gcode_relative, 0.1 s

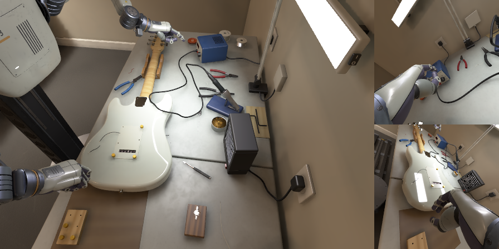R 410 -276 124, 0 0 -100, 43 90 0, 17, tips 15 31 124, 24 63 126, 7 63 126, -10 40 66, -22 40 59. L 429 464 138, 32 20 -93, -79 -48 -37, 0, tips 33 -78 94, 29 -110 121, 5 -40 64, -10 -37 59, -22 -37 54. Base. Camera 791 -405 716, -19 58 -79, 95 31 0

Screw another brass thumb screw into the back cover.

T1 G91 G1 X-1.6 Y-9.0 Z0.2 A-0.1 B0.0 C8.9 S17.4
